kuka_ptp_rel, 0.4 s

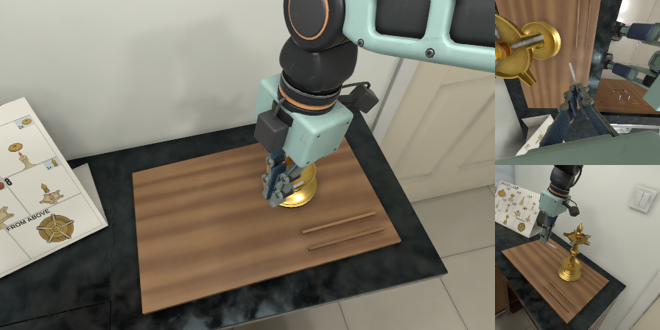R joints 58 32 79 107 -22 68 -87, 438 65 222, -8 18 -98, -90 -43 0, 4. Torso joints 337. Base. Camera 206 119 657, 55 -4 -83, -14 -99 -5

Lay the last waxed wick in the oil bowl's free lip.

PTP_REL {A1 -12.43, A2 10.85, A3 -3.76, A4 -24.46, A5 -1.54, A6 19.03, A7 -12.09}
GRIP(0.0)
